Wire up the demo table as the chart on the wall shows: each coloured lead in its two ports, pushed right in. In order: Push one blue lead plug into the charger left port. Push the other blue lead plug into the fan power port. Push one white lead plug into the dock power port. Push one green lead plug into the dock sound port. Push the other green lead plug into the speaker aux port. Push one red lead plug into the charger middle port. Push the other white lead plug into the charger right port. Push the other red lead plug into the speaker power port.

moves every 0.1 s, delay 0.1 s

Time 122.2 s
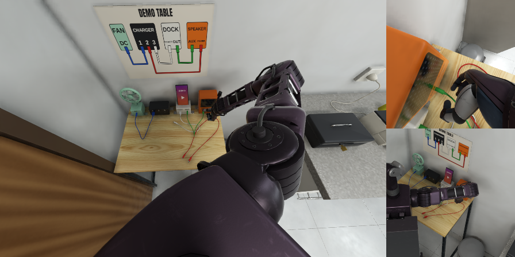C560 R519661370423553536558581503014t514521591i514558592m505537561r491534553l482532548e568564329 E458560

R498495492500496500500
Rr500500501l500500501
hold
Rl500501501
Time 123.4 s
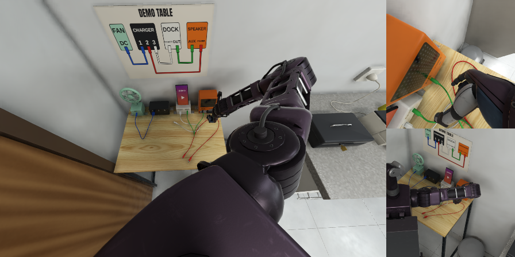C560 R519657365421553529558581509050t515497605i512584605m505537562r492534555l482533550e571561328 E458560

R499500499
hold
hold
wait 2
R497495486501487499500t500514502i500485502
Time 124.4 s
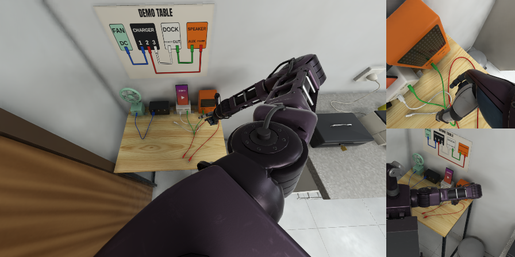C560 R516654354416555503553579532036t513506605i513571606m505537562r492534555l482533550e574559326 E458560

R490496473506469502500t500512500i500489500
R491498474507470502500t500510500i500495500e503501497
R491499474508470503500t500506500i500497500e502503498
R491501474509471503500t501508498i501487497l500500499
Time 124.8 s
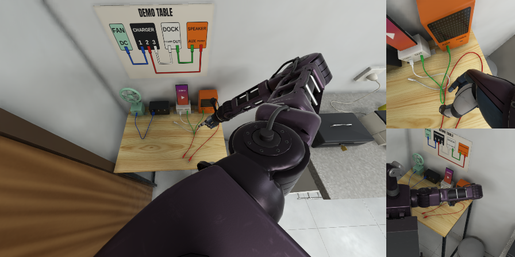C560 R513652342421554471530575558019t513517605i513561606m505537562r492534555l482533550e576557325 E458560

R489502474510471504500t500503500i500496500l501500500
R488503474511471505500t501512497i501489497m500500499r500500499l501500499
R489503475512471506500t499499500i499503501m500500501r500499500l501500500
R489505474512472506500i499504501
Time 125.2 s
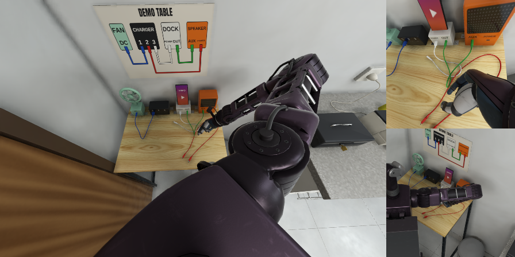C560 R509653330437556446491564577005t513526603i514551604m506537562r492534555l483533550e574559326 E458560

R489507474513473507500t499495501m500500501r500500501l500500501
R489507474514474508500
R490508475515474508500
R490509476516475508500
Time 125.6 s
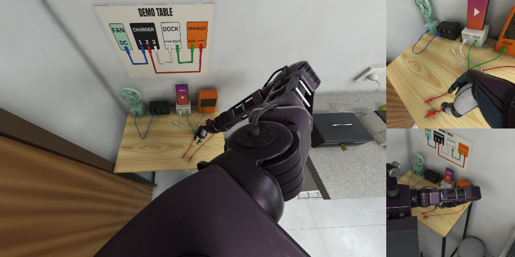C560 R505656319455563437454545577013t512521604i513557606m506537563r492534556l482533550e574565325 E458560

R489510476516475509500e496516498
R490512476517476510500e497518496
R490513477517478510500e498520494
R492513479516481509500e498520493
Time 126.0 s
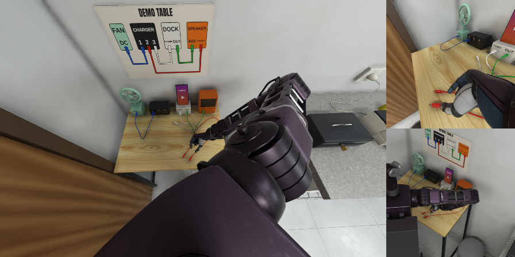C560 R502662310467573440424518563013t512521604i513557606m506537563r492534556l482533550e573573323 E458560

R493513483514484507500
R494514486509490504500
R495514490504496502500
R498509494
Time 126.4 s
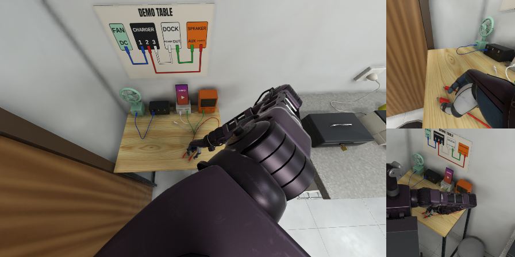C560 R499667305471579446415504552013t512521604i513557606m506537563r492534556l482533550e572579321 E458560

R499503498
hold
hold
R498502501
R497504503500499500500
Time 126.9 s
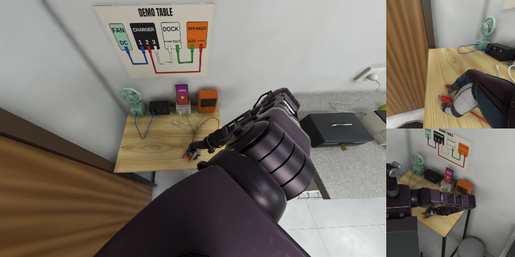C560 R499669304471579446414504552013t512521604i513557606m506537563r492534556l482533550e571581320 E458560

R497506503
R498507501
R499507499
R499506499
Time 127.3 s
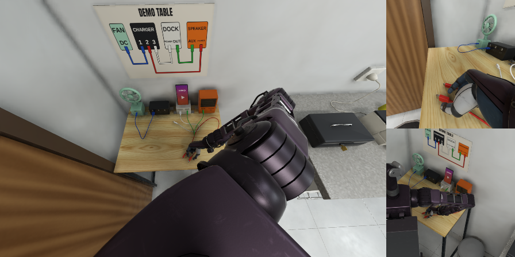C560 R498672305471579446414504551013t512521604i513557606m506537563r492534556l482533550e568583321 E458560

R499505499
R499503500
hold
hold
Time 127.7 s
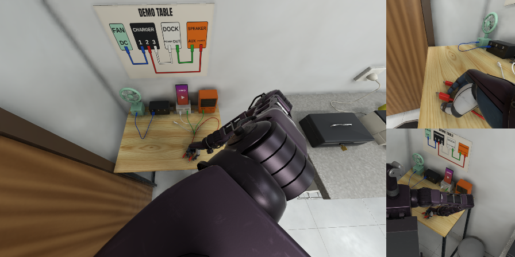C560 R498673305471579446414503551013t512521604i513557606m506537563r492534556l482533550e567584321 E458560

R500500499
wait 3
Rt500505500i500494500
hold
Rt500505500i500493500
Rt500504500i501493500
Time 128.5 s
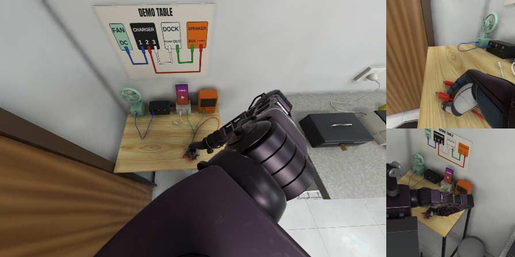C560 R498673305471579446414503551007t512525604i513553606m506537563r492534556l482533550e568584321 E458560

Rt500504500i501493500
Rt500504500i501493499
Rt500504500i501494499
Rt500504499i501493498l500500499
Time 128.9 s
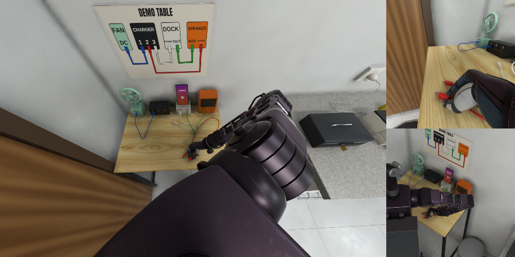C560 R498674305471579446414504551001t513528605i513547606m506537563r492534556l482533550e568584321 E458560

Rt502513495i503485494m500500498r500500498l500500498
Rt502522490i504477488m500500497
Rt503524489i504477487r500500497l501500498
Ri502477488m500500497l501500498
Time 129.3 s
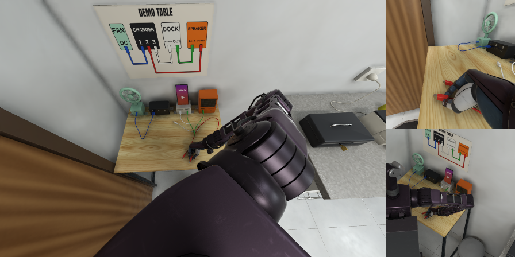C560 R498674305471579446414504551000t512530604i516544606m506537561r492534554l482533549e568584321 E458560

Rt505522490m500500497r500500498
Rt506522490r500500498l500500498
Rm500500497r500500498l500500498
hold
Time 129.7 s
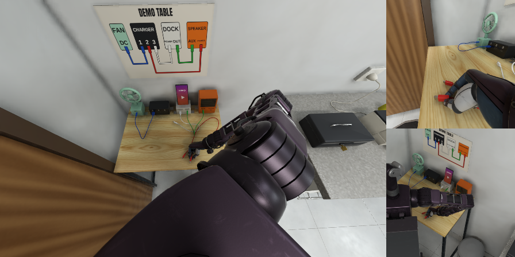C560 R498674305471579446414504551000t510531604i514544606m506537557r492534552l482533546e568584321 E458560

Rt507522491m500500497r500500498l500500498
hold
hold
Rt503512496i502488495
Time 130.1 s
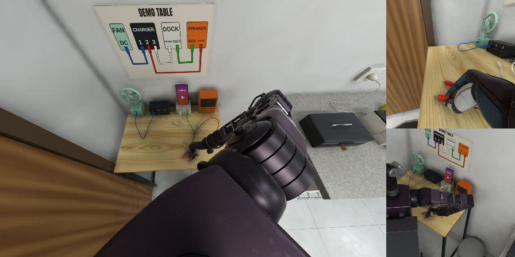C560 R498674305471579446414504551000t511530604i514544606m506537554r492534550l482533545e568584321 E458560

Rt500501500i500501500m500500501r500500501l500500501
Rt500498500i500502500
Rt500496500i500504500
Rt500489500i499511499m500500502r500500501l500500501
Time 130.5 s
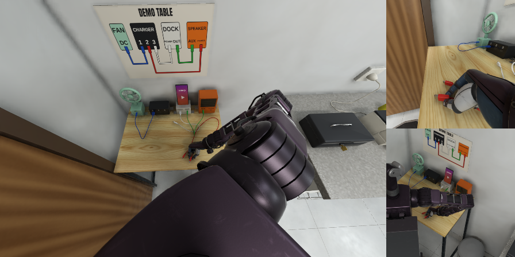C560 R498673305471579446414504551001t511529604i514547606m506537555r492533550l482533545e568584321 E458560

Rt501488500i498513499m500500504r500500502l500500502
Rt501492500i498509499m500500504l500500503
Rt501499500i499503500m500500504r500500502
Rt501503500m500499503r500500502l500500502
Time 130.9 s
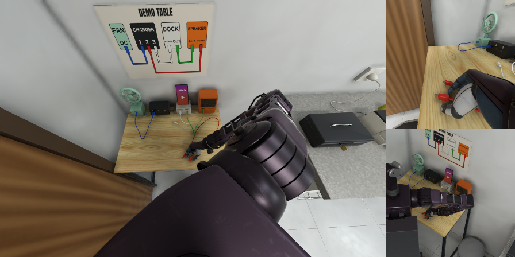C560 R498674305471579446414504551017t512518604i512558605m506536559r492533552l482533548e568584321 E458560

Rm500500502
Ri500499500m500500502r500500502l500500501
R499498499l501500501
R499494499
R499490500r500500501
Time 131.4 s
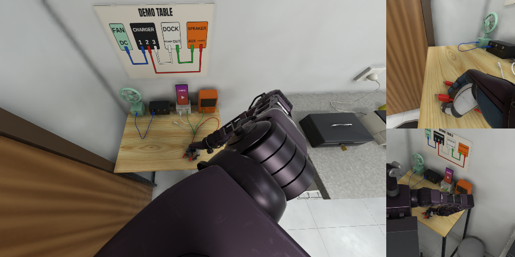C560 R498673305471579446414504551013t512521604i512558605m506536562r492533555l482533549e568584321 E458560

R499489500
R499489499
R500492499
hold
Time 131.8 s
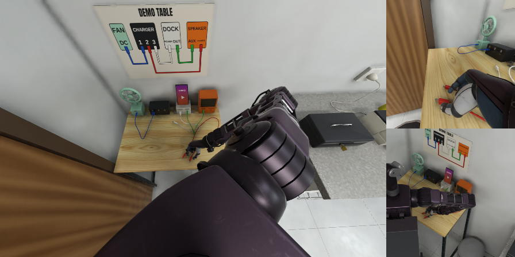C560 R499668305471579446414504551013t512521604i512558605m506536562r492533555l482533550e570581321 E458560

R499499499
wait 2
R499507498500495500500
R499513498500491500500
R498513499500493500500
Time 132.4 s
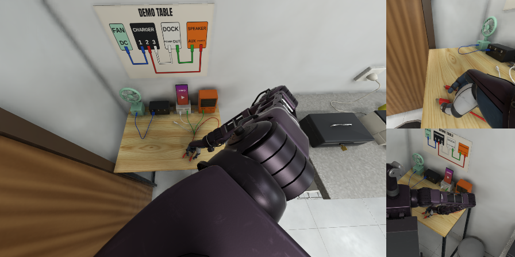C560 R498670305474579444412503547013t512521604i512558605m506536562r492533555l482533550e566581324 E458560

R499509500
R500505499
R500502498
R500501499
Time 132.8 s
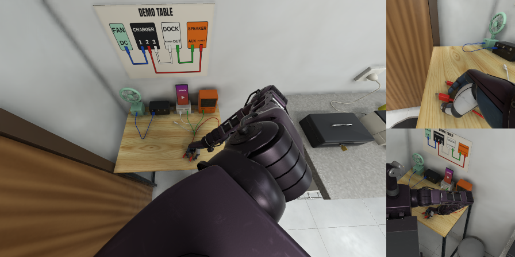C560 R499673304476579443410503543013t512521604i512558605m506536562r492533555l482533550e564583324 E458560

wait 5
R500501500
hold
hold
Rt500504500i500496500
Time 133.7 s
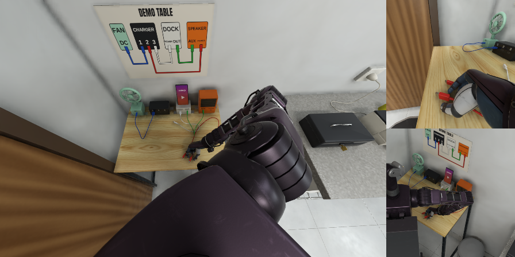C560 R499674305476579443410503543013t512521604i513557605m506536562r492533555l482533550e564583324 E458560

hold
Ri500496500
Rt500503500i500495500
Rt500503500i500495500
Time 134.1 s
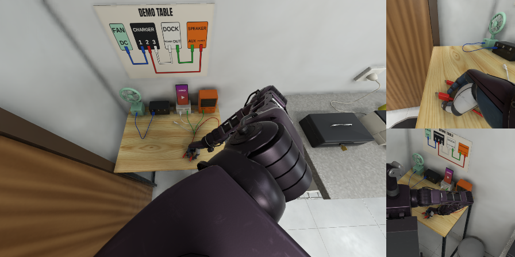C560 R499674305476579443410503543008t513525604i513554606m506536562r492533555l482533550e564583324 E458560

Rt500503500i500495500
Rt500503500i500494500
Rt500503500i500494500
Rt500503500i501493499
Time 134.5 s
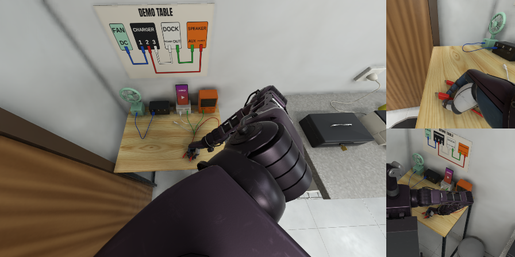C560 R499674305476579443410503543001t513529604i513549606m506536562r492533555l482533550e564583324 E458560

Rt500503500i501493499
Rt500502500i501495499
Rt501509497i502489496m500500499r500501499l500500499
Rt502515494i503483493m500500497r500500497l500500498
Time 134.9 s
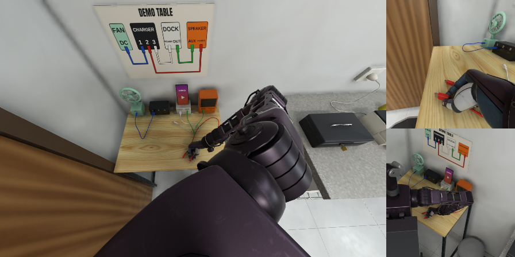C560 R499674305476579443410503543000t513529605i514546606m506536562r492534555l482533550e564583324 E458560

Rt502518493i503482492
Rt501512496i502488495m500500497l500500498
R499500499t501513495i502486494m500500497r500500498l501500498
Rt501512496i502488495r500500498
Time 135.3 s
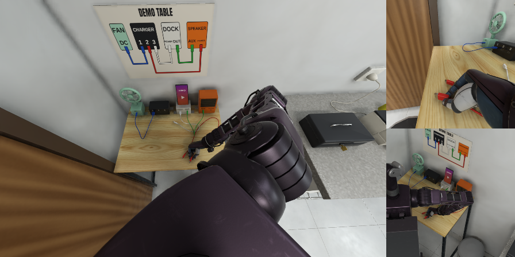C560 R499674305476579443410503543000t513530604i514545606m506536558r492533552l482533547e564583324 E458560

Rt501510496i502490496m500500497r500500498l500500498
Rt501508497i501493497r500500498l500500498
Rm500500497r500500498
Rt501508498r500501498l500501499
Rm500501499l500501499
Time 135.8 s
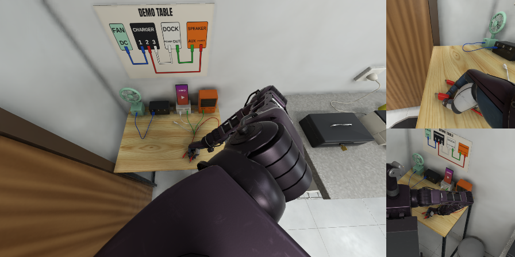C560 R499674305476579443410503543000t513530604i514546605m506536555r492533549l482533545e564583324 E458560

hold
hold
R490493499m500501499r499501499l500501499
R480485498
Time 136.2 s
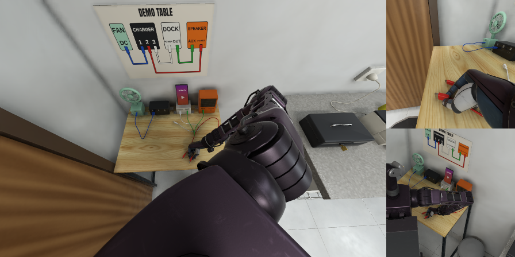C560 R497673305476579443410503543000t513530604i514546605m506537554r492534548l482534544e563583324 E458560

R471475497496504500500
R466467496492508501500
R466461494487513502500i501491497r500501500
R466458493483517503500t501511496i502489496
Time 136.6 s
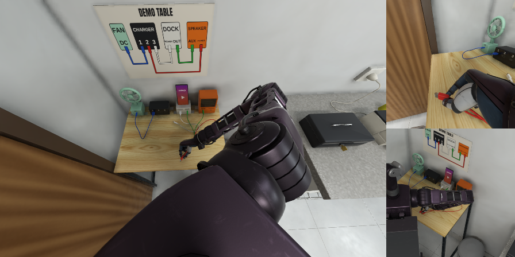C560 R486662303470574439414506550000t513530604i514546605m506538553r491535548l482535543e564581325 E458560

R470460494480519504500t502513495i503487495r500501499
R473462494479521504500t502515495i503485494
R477467496479522503500t502515494i502483493
R481471499479522503500t502516494i499482492
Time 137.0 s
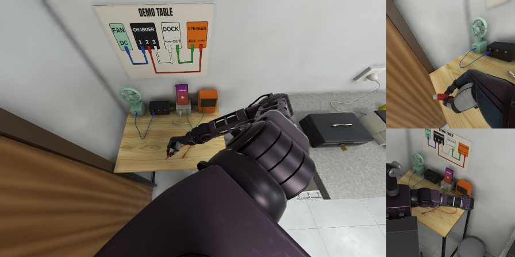C560 R472642301446549432433524571000t512532603i519545606m506538553r491536547l482535543e571588315 E458560

R483476500479522504500t504516494i498482491
R484481501479522504500t506516494
R486486503479522504500
R487489504479522504500
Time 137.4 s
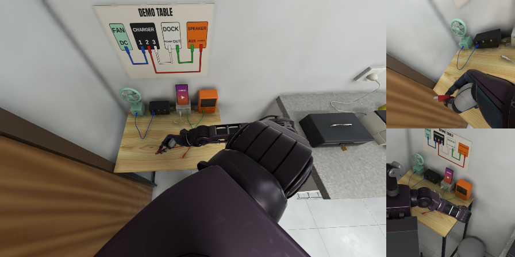C560 R465634301425528440453542578000t510531604i514545606m506538553r491536547l482535543e574597304 E458560

R488493505478522503500t507517493i503483492
R488497506478522503500
R489501508479522503500
R489504510479522503500
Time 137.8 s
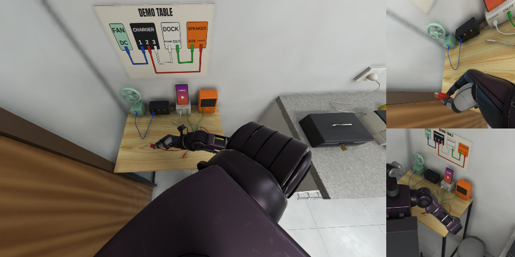C560 R460631306407506465478568570000t514531604i514546606m506538553r491536547l482535543e568612280 E458560

R489508512479522503500
R490511514479522503500t500516494i504481492
R490515517479522503500
R490518519479521503500
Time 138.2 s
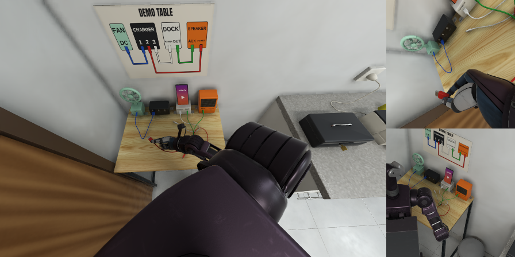C560 R456635313400494497494587549000t514531604i514546606m506538553r491536547l482535543e555620264 E458560

R490521523479521503500e463510481
R490525528479522503500
R490530533479522502500
R490533538478521502500
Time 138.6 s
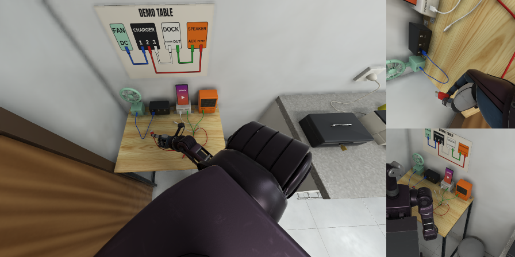C560 R452646327405494530500598521000t514530604i514545606m506538553r491536547l482535543e538625258 E458560

R490534542480519502500e462504520
R491533546483518502500e474502535
R492530549487514501500e487499551
R494528551491509501500e493494560
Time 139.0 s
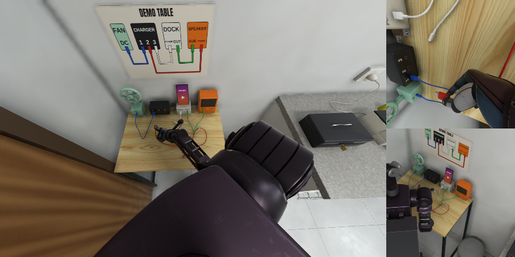C560 R449659344415500552498600497000t514530604i514545606m506538553r491536547l482535543e528626266 E458560

R496522549495505500500e496488560
R497515544e495485553
R499509534
R500504524
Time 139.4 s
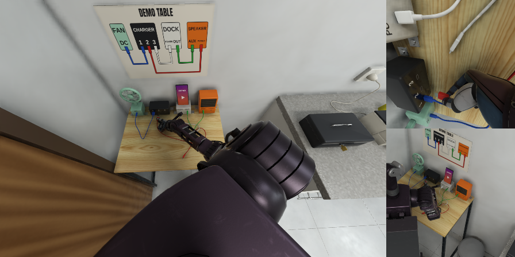C560 R447668365418503558497599490000t514530604i514545606m506538553r491536547l482535543e524620294 E458560

R500501513
Rt500515495i503483493
Rt500509497i502488496m500500499
Rt500508498i502490497
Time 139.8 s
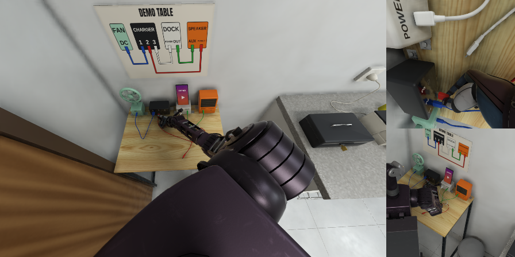C560 R447668369418504557498600490000t513530604i514545606m506538553r491536547l482535543e523618297 E458560

hold
Ri502489496m500500501
R500500500501500499500t500510497i501489496
R501499501502500497500
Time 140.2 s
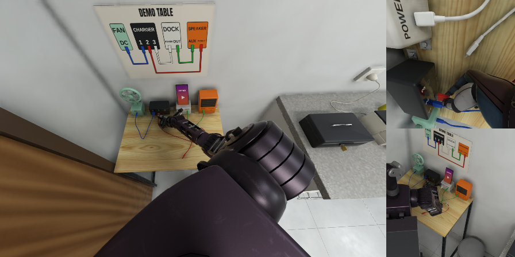C560 R447668369418504557498600491000t513529605i514545606m506538553r491536547l482535543e523618297 E458560

R501499502503500497500
R500499501502500498500
hold
R500499500501500499500
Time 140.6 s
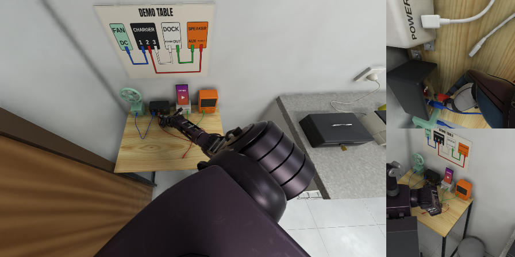C560 R448668370418505557501600493000t512529605i514545606m506538553r491536547l482535543e522619297 E458560

hold
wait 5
R499499498
hold
hold
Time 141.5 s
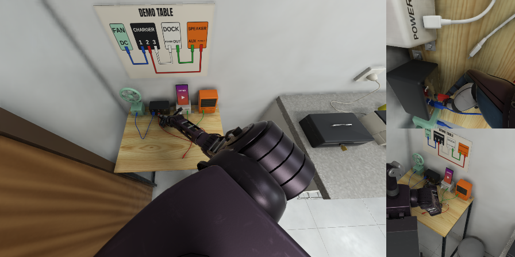C560 R448668369418505557502600494000t512529605i514545606m506538553r491536547l482535543e522619297 E458560

hold
R500500500499501502500
R500500501498502503500
R500500500498502502500
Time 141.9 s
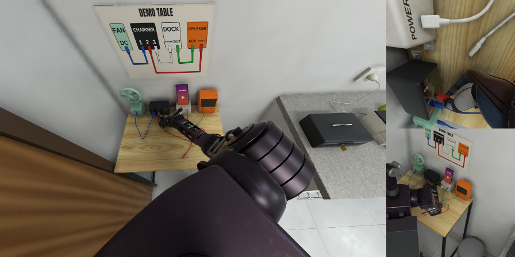C560 R448668370419504559500600493000t512529605i514545606m506538553r491536547l482535543e522618297 E458560

R500500499499501501500
R500500499
hold
R499500499500500500500
hold
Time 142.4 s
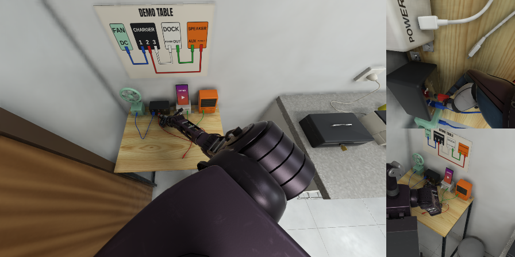C560 R448668370420504559499600492000t512529605i514545606m506538553r491536547l482535543e522618297 E458560

hold
R500499500
R500500501
R500500502
hold
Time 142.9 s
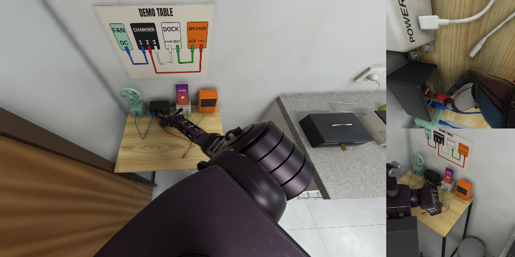C560 R448669371419504559499600492000t512529605i514545606m506538553r491536547l482535543e522618298 E458560

R500499502
R499499503
R499499504t502511497i502488496
R499498505t503513496i503486495
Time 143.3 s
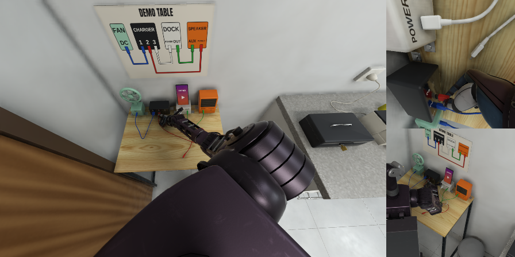C560 R448669372419504559499600491000t511529605i514545606m506538553r491536547l482535543e521618299 E458560

R499497506t503514496i503484494
R498497506t504516495i502483493m500500499
Rt505517494i500481492
Rt506520493i504479491
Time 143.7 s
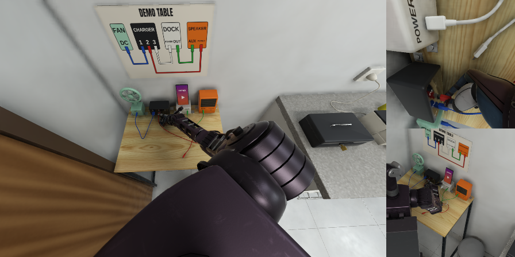C560 R448668373419504559499600491000t508530604i514544606m506538553r491536547l482535543e521617300 E458560

hold
hold
R498497505t508527488i506472485
R498497507t509531485i507469482
R498497508t509531484i507469481
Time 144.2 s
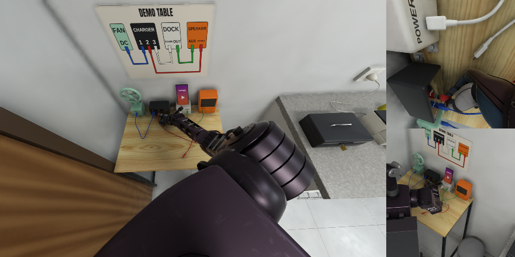C560 R448669373419505559499600491000t507530604i514544606m506538552r491536547l482535543e521617301 E458560

R498496508
Ri507468481
hold
hold
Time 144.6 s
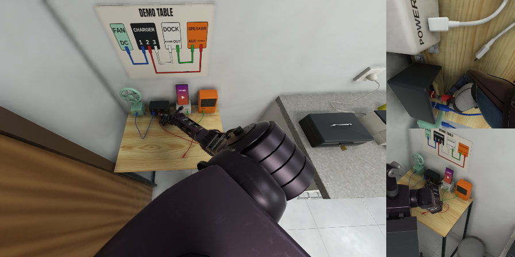C560 R448669374419505559499600490000t505534602i514546606m506538552r491536547l482535543e521617302 E458560

hold
hold
Rt512525488i507466480
hold
